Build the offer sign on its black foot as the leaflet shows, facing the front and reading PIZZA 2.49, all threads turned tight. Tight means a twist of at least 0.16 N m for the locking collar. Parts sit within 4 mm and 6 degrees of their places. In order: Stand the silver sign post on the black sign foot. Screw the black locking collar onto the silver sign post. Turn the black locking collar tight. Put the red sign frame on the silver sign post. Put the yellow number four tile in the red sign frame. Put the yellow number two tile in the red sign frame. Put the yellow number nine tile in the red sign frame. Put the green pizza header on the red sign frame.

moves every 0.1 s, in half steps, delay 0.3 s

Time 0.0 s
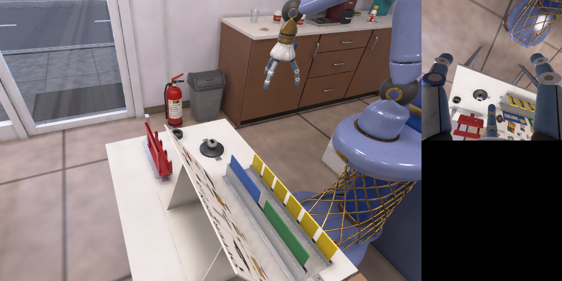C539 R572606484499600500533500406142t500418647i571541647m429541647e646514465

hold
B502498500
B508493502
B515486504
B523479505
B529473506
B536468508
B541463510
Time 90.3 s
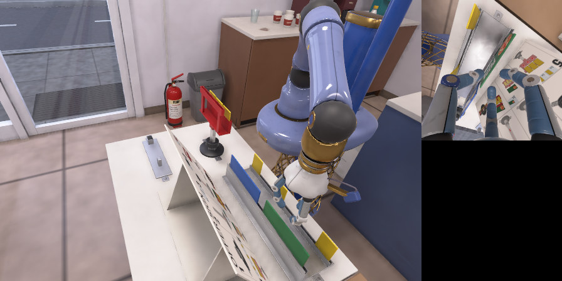C539 R557623339500600501409500458034t500475647i522513647m478512647e569535416

hold
R496516499t500504500i497498500m503499500
R492532499t500506500i495497500m505498500
R492540499t500506500
R494540499t500506500i495497500m504497500
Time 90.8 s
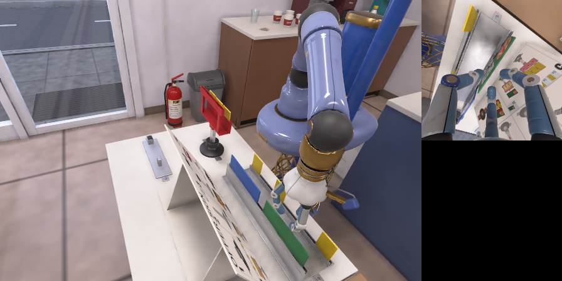C539 R557626338500600500409500458034t500475647i522513647m478512647e569538414

R498538500t500506500i495497500m504497500
R500536500t500506500i495497500m504497500
R500522500t500506500i495497500m505497500
Rt500506500i495497500m505497500
Rt500506500i495497500m505497500
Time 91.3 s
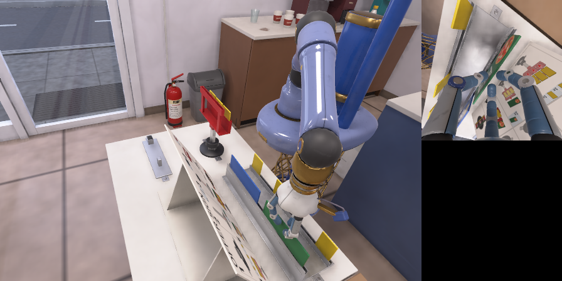C539 R556636337500600500409500458018t500485647i515509647m484509647e567541412

Rt500501499i499499499m505497499
Rm506496499
Rm506496499
Rt500503499i498498499m501498499
Rt500509496i492495496m506496495
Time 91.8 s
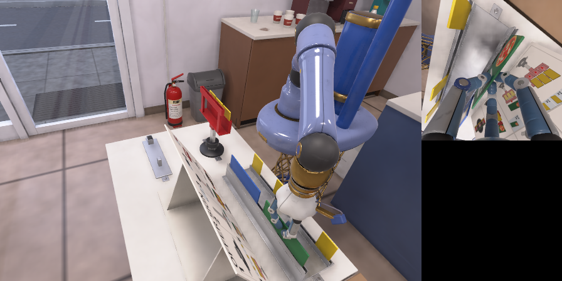C539 R556638337500600500409500458007t500489648i510507647m490507647e567542411

Rt500514493i486492492m511492491
Rt500516491i485490490m515490489
R500496500t500515492i488490492m512490491
R500478500
R500454500t500514493m511489491
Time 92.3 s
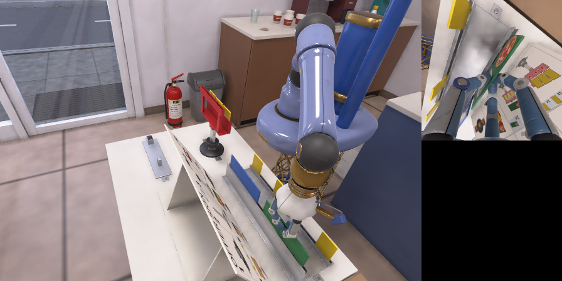C539 R556638337500600500409500458002t500490647i507506645m494505645e567542411

R498436502
R495426507
R487410526i487491492m513491491
R476398550
R463402576
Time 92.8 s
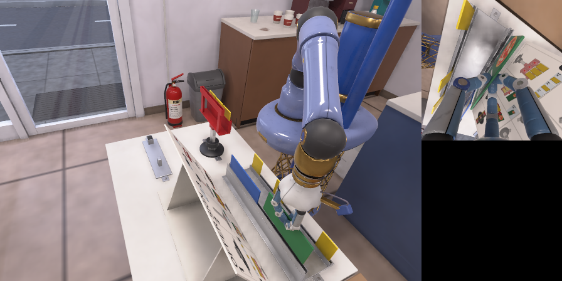C539 R556628337500600500409500458001t500490647i506505645m494505645e568539413

R454414593502502500500
R448426604502502498500
R446436612
R443444617
R443448617502502498500
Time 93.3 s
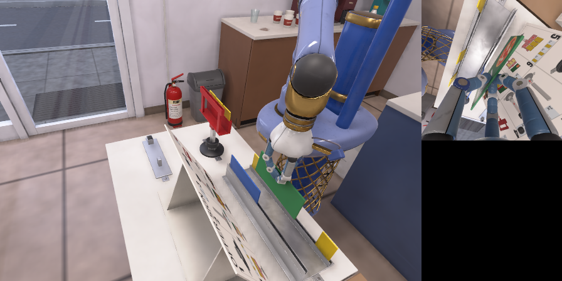C539 R547605354500600499409499458001t500491647i506505645m494505645e569525429

R443450619
R441452619
R441452619
R441452619
R443452619502502498500
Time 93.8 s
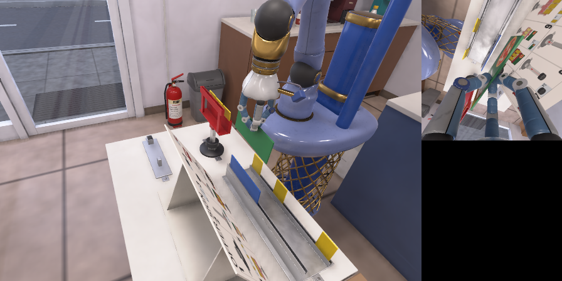C539 R533591384501600499409500459001t500491647i506505645m494505645e575514451

R441454619
R440462621
R441474619
R444500612
R451526599502502500500
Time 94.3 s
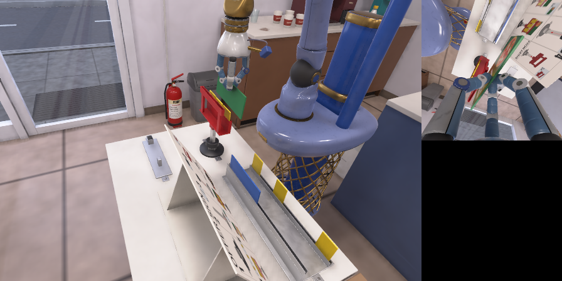C539 R518578415501600499409501460001t500491647i506505645m494505645e581510464

R469546565
R486550532
R496532509
R500512502502500500500
Ri488490491
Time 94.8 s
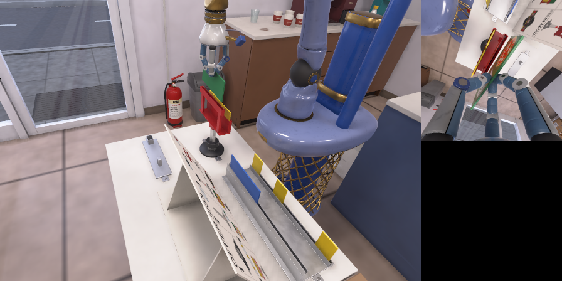C539 R506583438501600499408501460001t500491647i506505645m494505645e581509468

hold
hold
R500504500501498496500
R500508500500494492500
R500512500500494492500
R500512500501496494500
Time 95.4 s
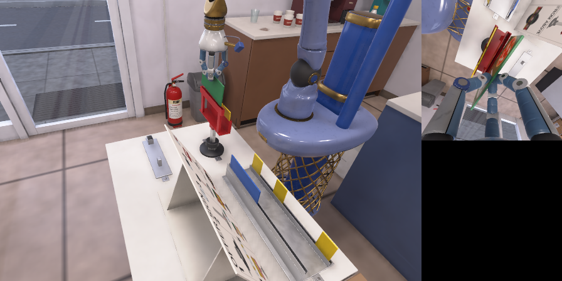C539 R506586439501600500408501460001t500490647i506505645m494505645e580510467

R502510500
R500510500
R500510500
R500512500
R500510500
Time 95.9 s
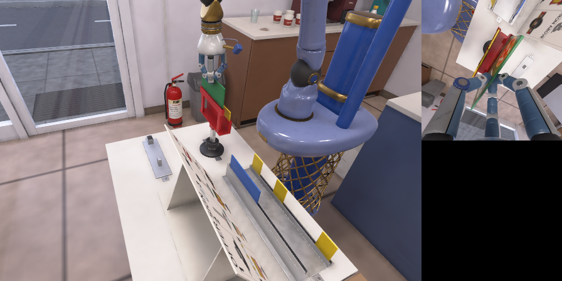C539 R506589439507600501410506457001t500490647i506505645m494505645e577510466

R500508500
R498508500
R498510500500500498500
R498510500
R500508500
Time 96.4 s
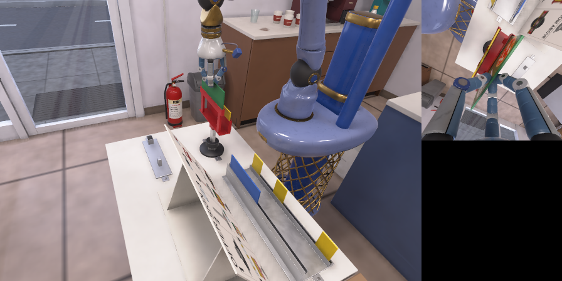C539 R506591439507600501410506457001t500490647i506505645m494505645e576510466

R500508500
R500508500
hold
R500498500i488491491
hold
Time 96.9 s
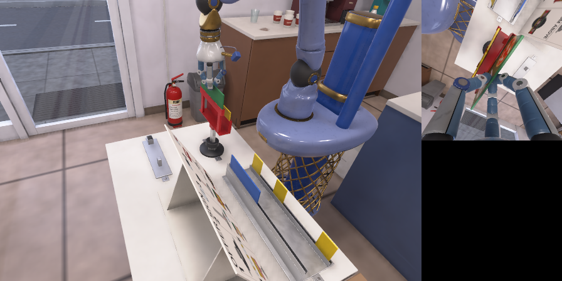C539 R506594439507600501410507457001t500490647i506505645m494505645e575511466

R500500500
hold
hold
hold
Rt500508496i493495495m508495495
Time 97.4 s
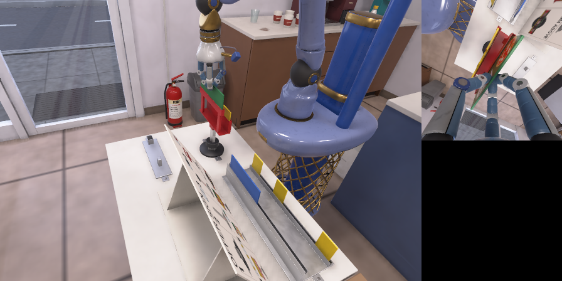C539 R506594439507600501410507457001t500490647i506505645m494505645e575511466

Rt500501500i499499500m501499500
Rt500499500i501500500m499500500
Rt500498500i501501500m498501500
Rt500498499i502501499
R500496500t500498499m498501499
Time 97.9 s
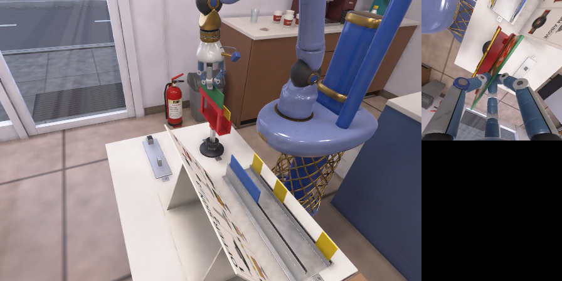C539 R506594439507600501410507457002t500490647i506506645m494506646e575511466

R500476500t500492499i508503500m493503500
R502452500t500487500i513506502m487506501
R507440503t500484500i517508502m483508501
R519442506t500483500i518510501m482509501
R542456514499500504500t500483500i518510501m482510501
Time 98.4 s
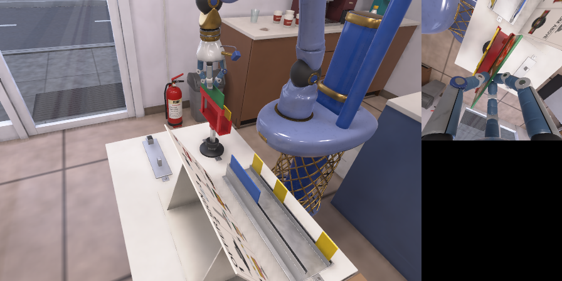C539 R506592439507600501410507457009t500486647i509507645m491507645e575511466

R565470521499500506500t500482500i518510500m482510500
R581478525499500506500t500482500i518510500m482510500
R581484523499500506500t500482500i518510500m482510500
R573488522499500504500t500482500i517510500m483510500
R561492520499500504500t500481500i517509500m483510500
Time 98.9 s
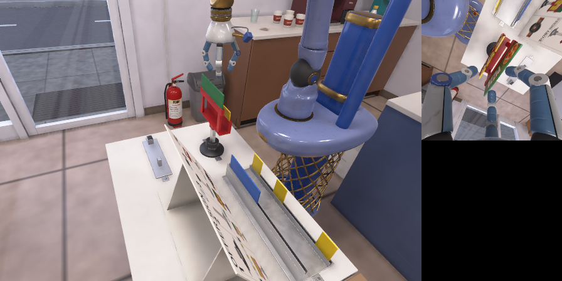C539 R514579441504600501410504457063t500460647i534520647m466520647e587509470

R537496511t500481500i517509500m484509500
Rt500482499i517509499m484509499
Rt500488500m488507499
Rt500493500i506504499
Rt500497500
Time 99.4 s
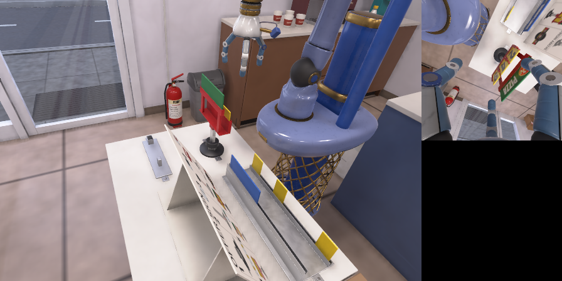C539 R531577446499600499410499457121t500431647i559534647m441534647e607509477

hold
hold
hold
hold
hold
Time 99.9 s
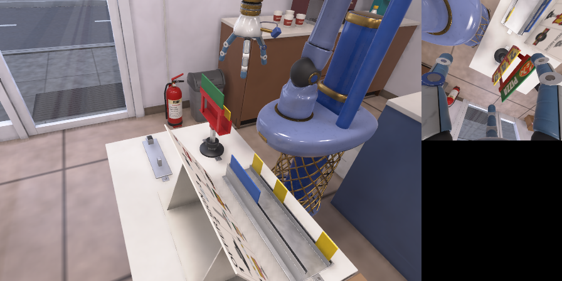C539 R531577446500600500410500457142t500418647i571541646m429541646e607509476

hold
hold
hold
hold
hold
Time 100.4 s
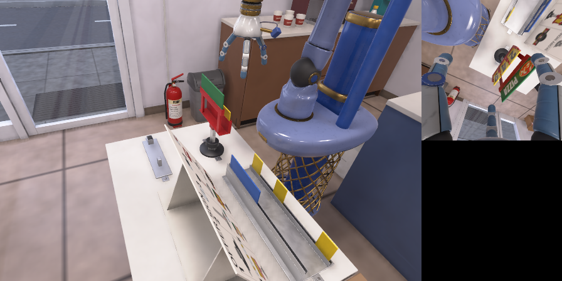C539 R531577446500600500410500457142t500418646i571541646m429541646e606509476

hold
hold
hold
hold
hold
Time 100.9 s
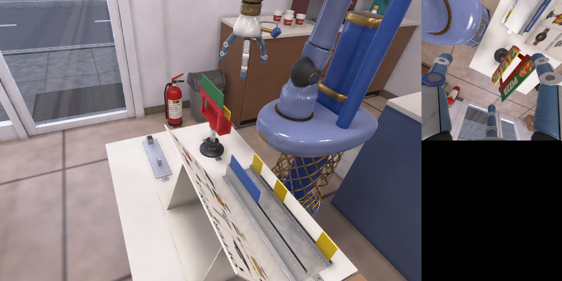C539 R531577446500600500410500457142t500418646i571541646m429541646e606509476

done
